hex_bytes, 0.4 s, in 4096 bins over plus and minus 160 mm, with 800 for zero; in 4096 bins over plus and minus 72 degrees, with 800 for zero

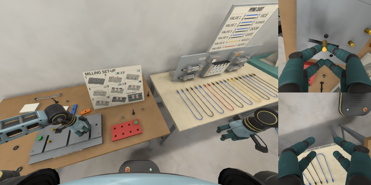R 450 506 141, 0 100 0, -100 0 0, 40, tips 19 -28 131, 19 28 131, -19 28 131, -19 -28 131. L -323 577 200, 12 99 7, -50 0 86, 7, tips 19 11 131, 19 -12 131, -19 -6 129, -19 6 129. Base. Head 0 50. Camera 668, 0 76 65, 100 0 0

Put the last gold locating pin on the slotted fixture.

800800800800800800A4F800800800800800800800800800800800800819806867800800800FFF800800800800800800800800800800800800800800800800800
